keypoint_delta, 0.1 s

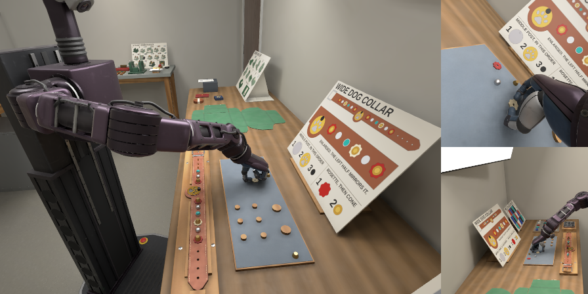R 95 451 594, 0 100 -1, 97 0 23, 8, tips 14 24 90, 15 54 92, 5 36 58, -8 35 51, -18 33 47. Camera 1339, -2 48 88, 100 4 0

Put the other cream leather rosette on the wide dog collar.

R491484503505499501496499500t500501499i500497499m500500500r500500500l500500499
